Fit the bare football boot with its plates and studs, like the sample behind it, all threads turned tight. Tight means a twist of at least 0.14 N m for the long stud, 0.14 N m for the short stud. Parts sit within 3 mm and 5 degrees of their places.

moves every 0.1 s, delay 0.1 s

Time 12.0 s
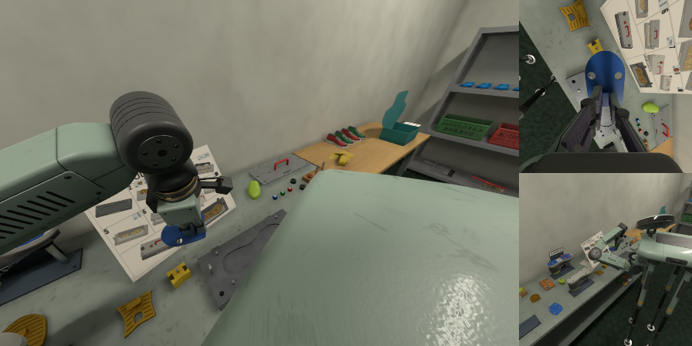C533 R461575310487595528463469588011e403548237 E440534

R475496469502481497500
R481497478502486497500
R490498489500493498500
R497499497
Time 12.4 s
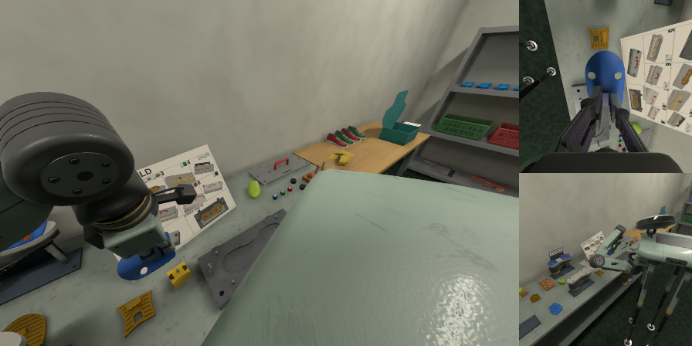C533 R452573298485595527441469575011e404549221 E440534

hold
hold
hold
B501503500
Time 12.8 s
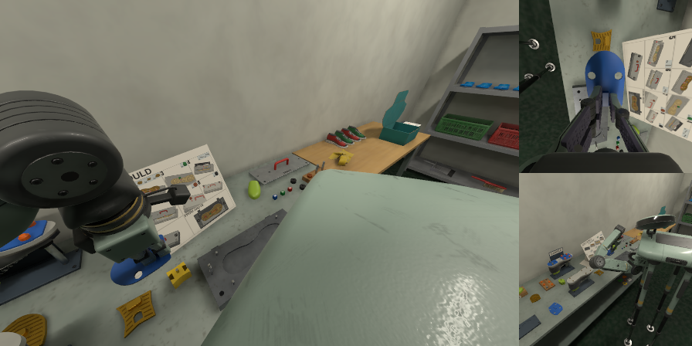C533 R451573298485595527441470575011e404549221 E440534

B502506500
B504511500
B506515500
B507519500
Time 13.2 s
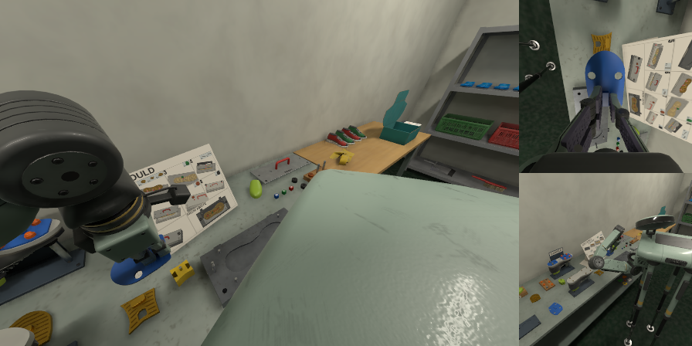C533 R451573298485595526441470575011e404549222 E440534

B509522500
B510526500
B512530500
B513534500
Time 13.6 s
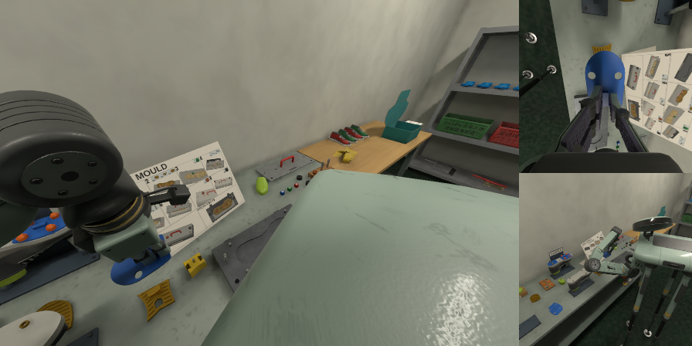C533 R452573298485595527441470575011e405549222 E440534

B514537500
B515539500
B516540500
B517542500
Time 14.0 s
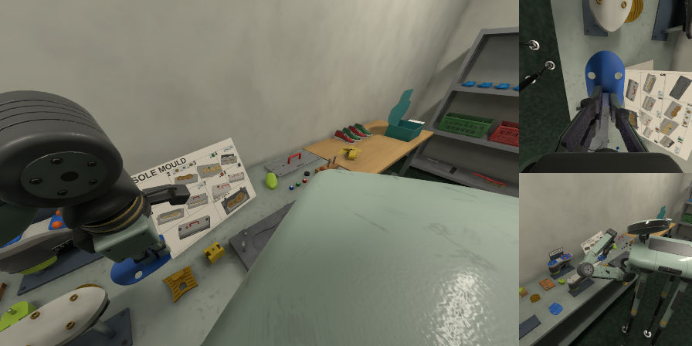C533 R451573298485595527441470575011e405549223 E440534

R499500499500499500500 B517543500
B517544500
B517545500
R500500500 B517545500
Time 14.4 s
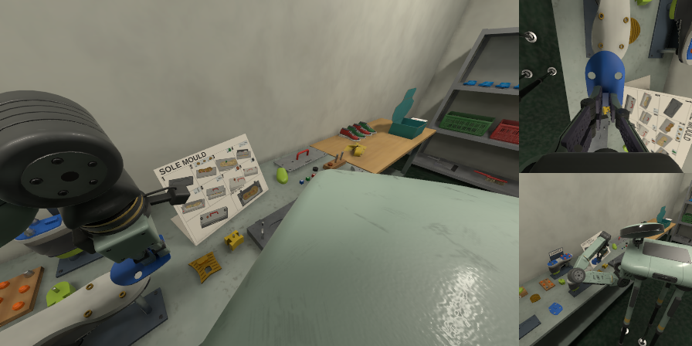C533 R451573298485595526440470574011e404549221 E440534

B517545500
B517544500
B517543500
B516541500
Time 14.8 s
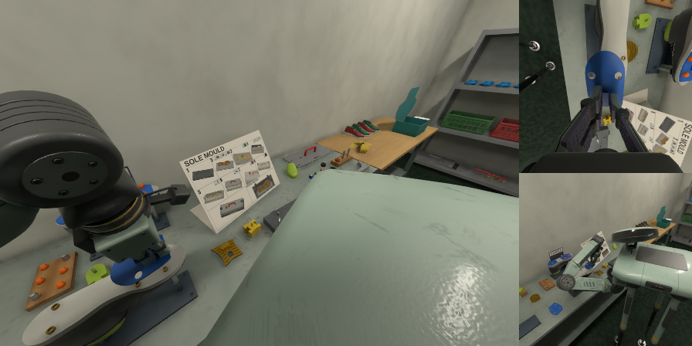C533 R451573298485595526440470574011e404549221 E440534

B515538500
B514536500
B513533500
B512530500
